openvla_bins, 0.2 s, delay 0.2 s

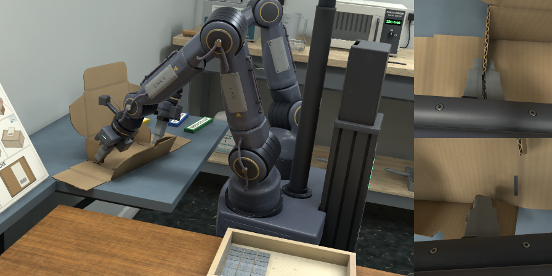R -149 8 1629, -27 96 4, 47 10 88, 0. L -295 50 1518, -56 61 55, 54 -24 81, 2. Base. Camera 617, 9 -94 -34

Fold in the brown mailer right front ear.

116 116 141 142 131 135 1 128 128 128 128 128 128 0 128 128 128
